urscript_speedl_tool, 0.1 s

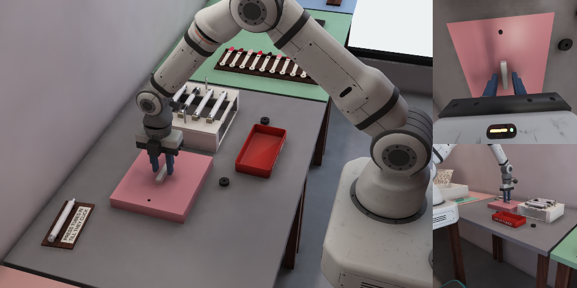R -159 929 1051, 0 100 0, 95 0 -31, 30. Base. Camera 992, -1 63 78, 100 2 0

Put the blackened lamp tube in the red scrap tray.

speedl(in_tool([0.107, -0.010, -0.119, 0.00, 0.00, 0.00]), a=5)
rq_move(184)
set_base([0.000, 0.000, 0.00])
